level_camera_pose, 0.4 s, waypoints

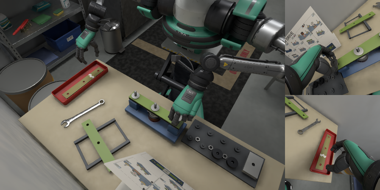R -272 588 671, 1 100 -1, -75 0 -66, 54, tips 14 12 125, 23 81 125, 7 82 125, -10 40 66, -22 39 59. L 112 569 325, 1 100 0, 62 -1 79, 25, tips 16 -26 125, 24 -66 125, 6 -66 125, -10 -42 56, -22 -42 51. Base. Camera 1542, -2 80 60, 100 3 0
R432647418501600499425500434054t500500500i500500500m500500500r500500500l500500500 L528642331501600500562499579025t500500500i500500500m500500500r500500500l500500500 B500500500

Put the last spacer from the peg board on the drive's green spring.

R432647417501600499425500434055r500500499 L529642331501600500561499579010t499481495i499505499m501508497l501500500
